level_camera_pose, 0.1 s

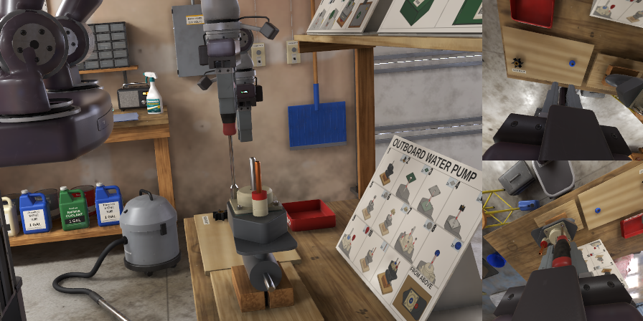R -33 143 1053, 0 100 -1, 9 1 100, 30. L -8 250 1305, 0 100 0, 14 0 -99, 19. Base. Camera 533, -2 23 97, 100 7 0
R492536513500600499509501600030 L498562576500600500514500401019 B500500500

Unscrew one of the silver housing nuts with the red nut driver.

R491536513500600499470501595000
